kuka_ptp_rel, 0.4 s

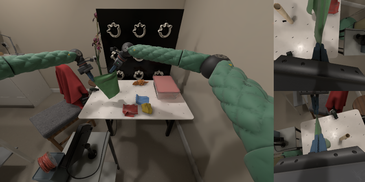R joints 94 16 -90 81 -66 55 -33, 849 227 305, -2 66 -75, 100 3 0, 2. L joints 101 55 -106 84 -56 81 -74, 843 389 227, -15 -43 -89, -98 14 10, 2. Torso joints 642. Base. Head 2 36. Camera 153 8 636, 80 3 -60, 4 -100 0

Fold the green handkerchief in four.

R: PTP_REL {A1 -6.01, A2 -0.93, A3 4.54, A4 -4.87, A5 3.04, A6 -3.38, A7 -7.96}
R: GRIP(4.2)
L: PTP_REL {A1 4.74, A2 -2.35, A3 -3.35, A4 -1.79, A5 -9.00, A6 0.29, A7 5.74}
L: GRIP(2.9)
SET_torso({t1 0.9})
